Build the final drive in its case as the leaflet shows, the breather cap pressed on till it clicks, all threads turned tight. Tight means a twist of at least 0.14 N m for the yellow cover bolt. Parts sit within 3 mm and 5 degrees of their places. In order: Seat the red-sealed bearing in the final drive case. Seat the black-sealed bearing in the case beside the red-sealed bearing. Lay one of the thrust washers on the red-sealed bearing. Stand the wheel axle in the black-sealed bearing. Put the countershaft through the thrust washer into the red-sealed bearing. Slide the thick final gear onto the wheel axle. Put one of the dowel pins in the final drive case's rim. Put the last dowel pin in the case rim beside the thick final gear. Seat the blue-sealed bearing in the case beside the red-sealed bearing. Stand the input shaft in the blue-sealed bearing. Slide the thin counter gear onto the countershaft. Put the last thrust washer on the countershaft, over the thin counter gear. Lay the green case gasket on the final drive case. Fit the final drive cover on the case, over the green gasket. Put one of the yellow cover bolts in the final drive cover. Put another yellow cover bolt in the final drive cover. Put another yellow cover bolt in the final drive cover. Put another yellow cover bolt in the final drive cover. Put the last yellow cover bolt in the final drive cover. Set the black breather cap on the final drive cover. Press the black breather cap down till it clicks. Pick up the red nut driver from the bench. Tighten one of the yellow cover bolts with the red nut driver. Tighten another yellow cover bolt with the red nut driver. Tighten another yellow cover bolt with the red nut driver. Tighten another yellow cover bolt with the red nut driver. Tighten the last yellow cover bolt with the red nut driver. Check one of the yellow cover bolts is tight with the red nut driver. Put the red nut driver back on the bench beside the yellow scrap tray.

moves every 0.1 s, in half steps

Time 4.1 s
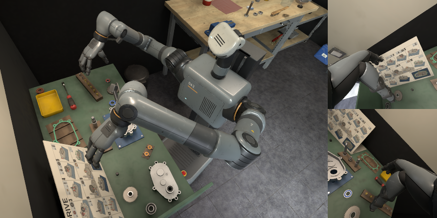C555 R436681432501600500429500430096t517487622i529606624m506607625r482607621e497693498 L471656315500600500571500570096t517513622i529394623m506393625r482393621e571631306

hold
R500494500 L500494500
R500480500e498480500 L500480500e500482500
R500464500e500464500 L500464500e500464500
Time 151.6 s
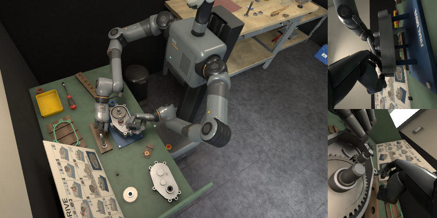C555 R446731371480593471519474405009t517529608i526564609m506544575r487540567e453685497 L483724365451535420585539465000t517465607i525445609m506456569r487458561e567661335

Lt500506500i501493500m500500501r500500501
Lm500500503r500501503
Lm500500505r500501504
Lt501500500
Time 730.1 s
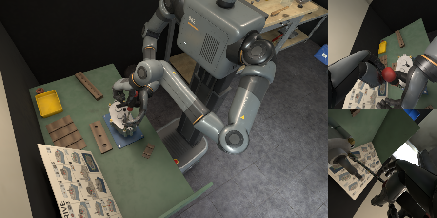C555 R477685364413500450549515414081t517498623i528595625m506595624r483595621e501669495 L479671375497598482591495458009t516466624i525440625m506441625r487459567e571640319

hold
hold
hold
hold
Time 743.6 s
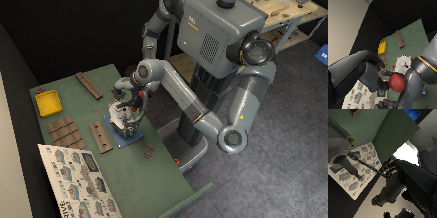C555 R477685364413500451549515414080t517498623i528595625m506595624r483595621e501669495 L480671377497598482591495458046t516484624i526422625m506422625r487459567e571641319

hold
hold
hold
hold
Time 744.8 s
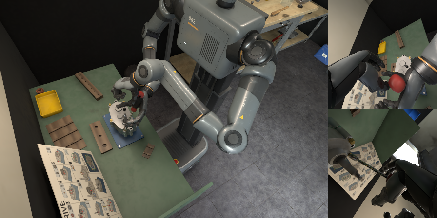C555 R477685364413501451549515414080t517498623i528595625m506595624r483595621e501669495 L480671377497598482591495458046t516484624i526422625m506422625r487459567e571641319

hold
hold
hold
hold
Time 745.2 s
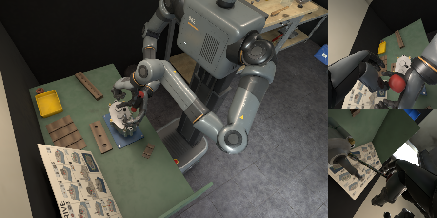C555 R477685364413501451549515414080t517498623i528595625m506595624r483595621e501669495 L480671377497598482591495458046t516484624i526422625m506422625r487459567e571641319

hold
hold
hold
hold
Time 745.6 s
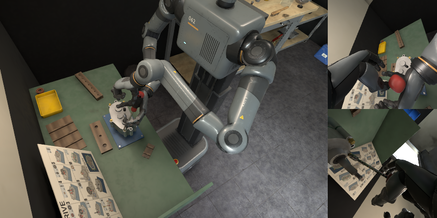C555 R477685364413501451549515414080t517498623i528595625m506595624r483595621e501669495 L480671377497598482591495458046t516484624i526422625m506422625r487459567e571641319

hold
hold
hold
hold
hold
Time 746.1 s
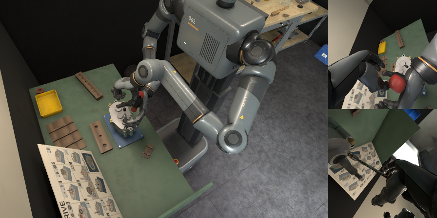C555 R477685364413501451549515414080t517498623i528595625m506595624r483595621e501669495 L480671377497598482591495458046t516484624i526422625m506422625r487459567e571641319

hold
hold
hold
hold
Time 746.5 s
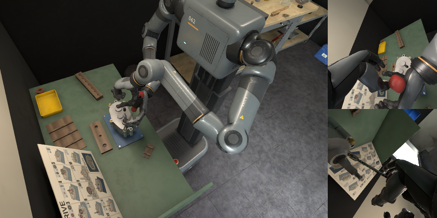C555 R477685364413500451549515414080t517498623i528595625m506595624r483595621e501669495 L480671377497598482591495458046t516484624i526422625m506422625r487459567e571641319

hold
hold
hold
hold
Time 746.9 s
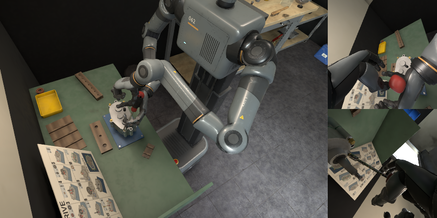C555 R477685364413501451549515414080t517498623i528595625m506595624r483595621e501669495 L480671377497598482591495458046t516484624i526422625m506422625r487459567e571641319

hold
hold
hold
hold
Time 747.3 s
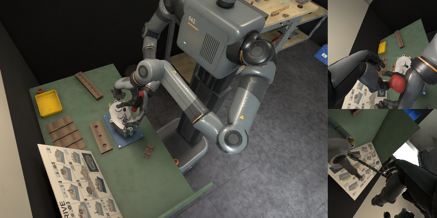C555 R477685364413501451549515414080t517498623i528595625m506595624r483595621e501669495 L480671377497598482591495458046t516484624i526422625m506422625r487459567e571641319

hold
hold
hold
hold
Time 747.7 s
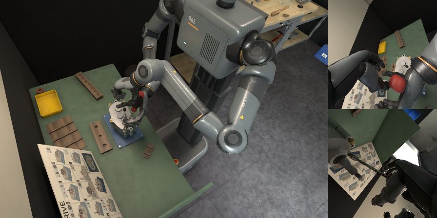C555 R477685364413501451549515414080t517498623i528595625m506595624r483595621e501669495 L480671377497598482591495458046t516484624i526422625m506422625r487459567e571641319

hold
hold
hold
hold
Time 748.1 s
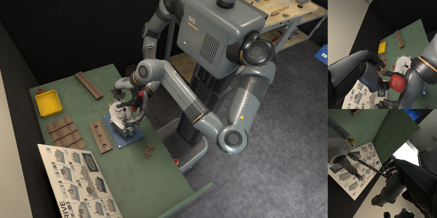C555 R477685364413500451549515414080t517498623i528595625m506595624r483595621e501669495 L480671377497598482591495458046t516484624i526422625m506422625r487459567e571641319

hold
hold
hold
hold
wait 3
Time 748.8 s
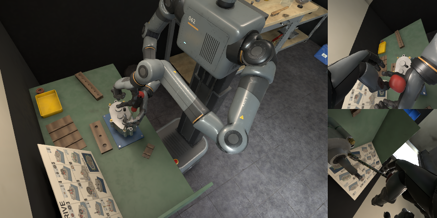C555 R477685364413500451549515414080t517498623i528595625m506595624r483595621e501669495 L480671377497598482591495458046t516484624i526422625m506422625r487459567e571641319

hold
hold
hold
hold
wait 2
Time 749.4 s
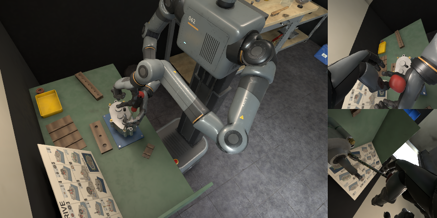C555 R477685364413501451549515414080t517498623i528595625m506595624r483595621e501669495 L480671377497598482591495458046t516484624i526422625m506422625r487459567e571641319

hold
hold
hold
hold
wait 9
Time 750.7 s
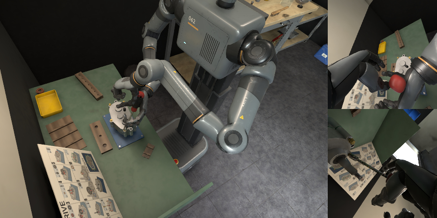C555 R477685364413501450549515414080t517498623i528595625m506595624r483595621e501669495 L480671377497598482591495458046t516484624i526422625m506422625r487459567e571641319

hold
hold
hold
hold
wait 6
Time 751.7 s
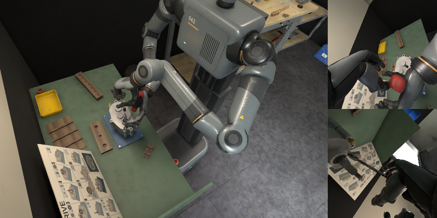C555 R477685364413501451549515414080t517498623i528595625m506595624r483595621e501669495 L480671377497598482591495458046t516484624i526422625m506422625r487459567e571641319

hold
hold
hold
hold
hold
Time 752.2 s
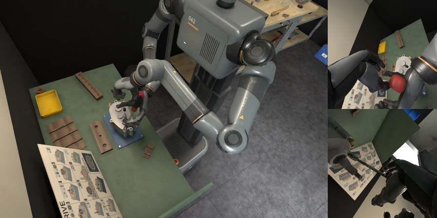C555 R477685364413501451549515414080t517498623i528595625m506595624r483595621e501669495 L480671377497598482591495458046t516484624i526422625m506422625r487459567e571641319

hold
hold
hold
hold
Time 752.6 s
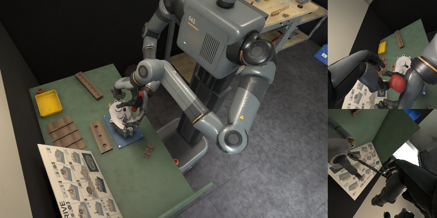C555 R477685364413501451549515414080t517498623i528595625m506595624r483595621e501669495 L480671377497598482591495458046t516484624i526422625m506422625r487459567e571641319

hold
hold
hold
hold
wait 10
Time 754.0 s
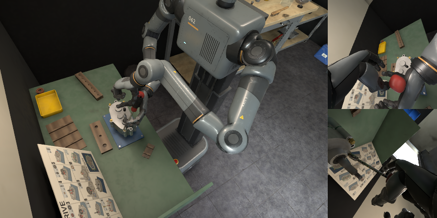C555 R477685364413500451549515414080t517498623i528595625m506595624r483595621e501669495 L480671377497598482591495458046t516484624i526422625m506422625r487459567e571641319

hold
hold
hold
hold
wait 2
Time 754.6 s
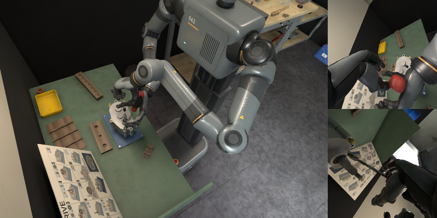C555 R477685364413501451549515414080t517498623i528595625m506595624r483595621e501669495 L480671377497598482591495458046t516484624i526422625m506422625r487459567e571641319

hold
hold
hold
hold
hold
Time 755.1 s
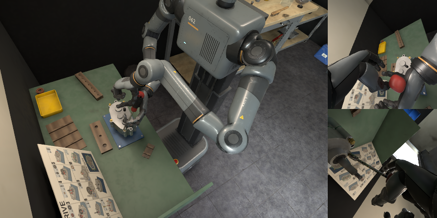C555 R477685364413501451549515414080t517498623i528595625m506595624r483595621e501669495 L480671377497598482591495458046t516484624i526422625m506422625r487459567e571641319

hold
L498494500
L498488500
L496480498
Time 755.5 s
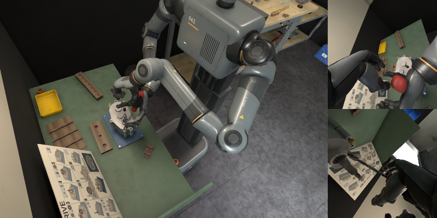C555 R477685364413501451549515414080t517498623i528595625m506595624r483595621e501669495 L479670377497598482591495458046t516484624i526422625m506422625r487459567e570640319

L494474496
L492464495
L492456493500504500500t500502500i500498500m500498500
L497452488504516498500t500507500i501493500m500493500
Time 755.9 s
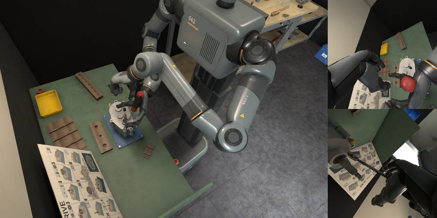C555 R477685364413500451549515414080t517498623i528595625m506595624r483595621e501669495 L478661376497598482589495455047t516485624i526421625m506421625r487459567e568637318

L504454478508528495500
L508456475510534495500
L508462475512534495500
L508470475513534493500
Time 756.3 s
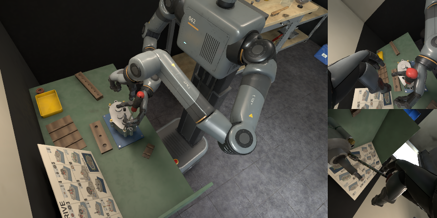C555 R477685364413500450549515414080t517498623i528595625m506595624r483595621e501669495 L479653371497600491575496434059t516491624i527415625m506415625r487459567e570631314

L506478476513534493500
L503488480510532495500
L503494482508526497500
L503498486506518496500
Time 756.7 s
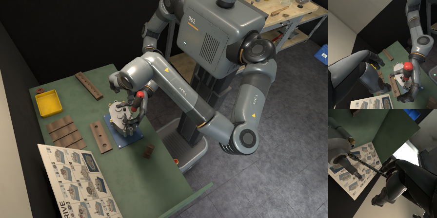C555 R477685364413501450549515414080t517498623i528595625m506595624r483595621e501669495 L480650367499600499559500419059t516491624i527415625m506415625r487459567e571629314

L503498490504512496500
L502500496502506498500
hold
hold
hold
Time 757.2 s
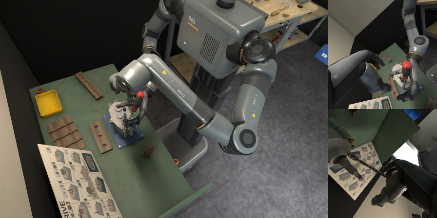C555 R477685364413501451549515414080t517498623i528595625m506595624r483595621e501669495 L481650366500600500556500417059t516491624i527415625m506415625r487459567e570629314

hold
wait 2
Rt500503500i500497499m500497500r500497500
R498500498t500505501i500499500m500499500r500495500
R496500498t500503500m500498500r500499500
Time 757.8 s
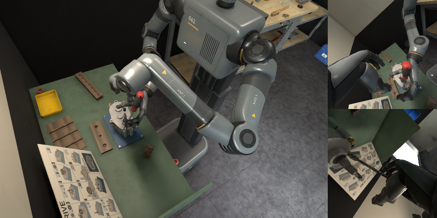C555 R477685364413501451549515414076t517501624i528593625m506593624r483592621e501669495 L481650366500600500556500417059t516491624i527415625m506415625r487459567e570629314

R494500496t500505500i500495500m500495500r500495500
R492502495i500496500r500495500
R490502493t500504500i499494500m500495500r500495500
R490502493t500505500i500495500m500495500r500495500
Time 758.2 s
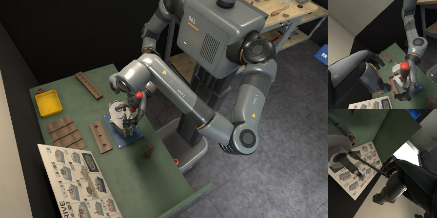C555 R475686363413500451549515414066t517505624i527588625m506588624r484587621e500669494 L481650366500600500556500417059t516491624i527415625m506415625r487459567e570629314

R490502493t500505500m500495500r500495500
R489502491i500496500m500495500r500495500
R489502491t500504500i500495500m500495500r500495500
R487504491t500505500m500495500r500496500
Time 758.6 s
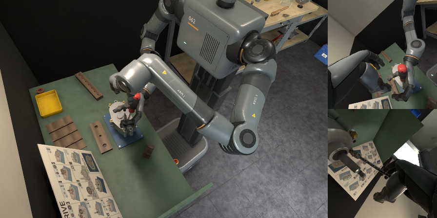C555 R473686361413501451549515414055t517510624i527582625m506582624r484581621e499669492 L481650366500600500556500417059t516491624i527415625m506415625r487459567e570629314

R487504491i500495500m500495500r500495500
R487502491t500504500i500495500m500495500r500496500
R487502491t500504500i500495500m500495500r500495500
R487502491t500504500i500495500m500495500r500496500
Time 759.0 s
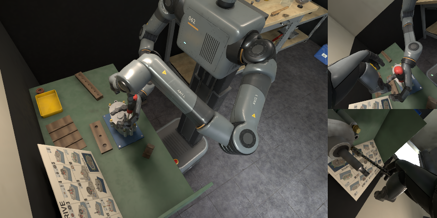C555 R470687359413501451549515414044t517515624i526577625m506575624r485576621e498670490 L481650366500600500556500417059t516491624i527415625m506415625r487459567e570629314

R489502491t500504500i499495500m500495500r500495500
R489502491t500504500i499495500m500496500r500496500
R488502493t500504500i499495500m500495500r500495500
R490502493t500504500i500495500m500496500r500496500
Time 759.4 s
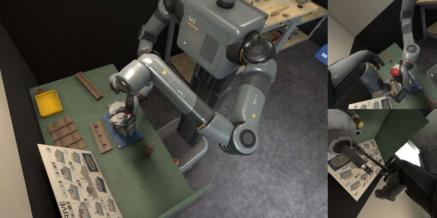C555 R467687357413501451549515414034t517520624i526570625m506570624r485570621e496670488 L481650366500600500556500417059t516491624i527415625m506415625r487459567e570629314

R492502493t500507500i499494500m500495500r500495500
R494502496t500504500m500496500r500496500
R494502498t500506500i499494500m500495500r500495500
R496500498t500504500m500496500r500496500
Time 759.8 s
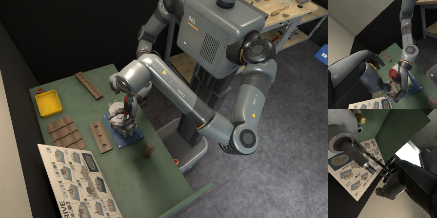C555 R466688356413500451549515414022t517526624i525564625m506564624r486565621e496670487 L481650366500600500556500417059t516491624i527415625m506415625r487459567e570629314

R498500498t500505500
Rt500505500
R500500500t500502500i500498500
Rt500506499i500497499m500498500
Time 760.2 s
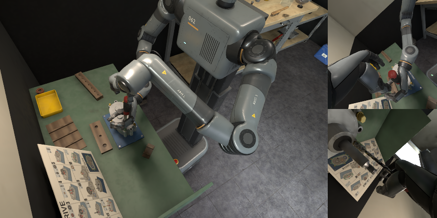C555 R466688356413500451549515414015t517530624i525561625m506562624r486563621e496670487 L481650366500600500556500417059t516491624i527415625m506415625r487459567e570629314

Rt500502500i500501500m500499500
Ri500501500
Rm500501500
hold
hold
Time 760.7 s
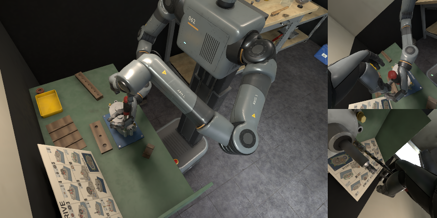C555 R466688356413500451549515414014t517532624i525562625m506562624r486563621e496670487 L481650366500600500556500417059t516491624i527415625m506415625r487459567e570629314

hold
hold
hold
hold
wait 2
